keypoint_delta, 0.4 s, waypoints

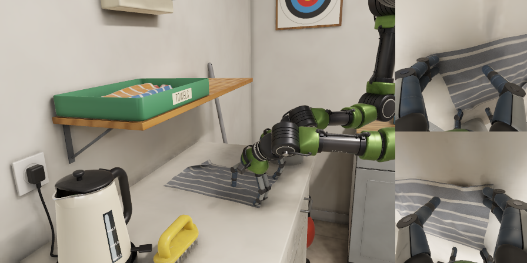R 218 451 1097, -25 96 15, 83 29 -47, 80, tips 0 -49 145, 12 47 147, -12 49 146. L 128 450 917, -21 96 21, -67 -29 69, 80, tips 0 49 146, 12 -48 147, -12 -49 147. Base. Camera 482, -1 26 96, 100 5 0

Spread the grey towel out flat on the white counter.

R524502489506507497517499492t500500500i500502500m500502501 L526503489502508493515500490t500500500i500496499m500496499 B500500500
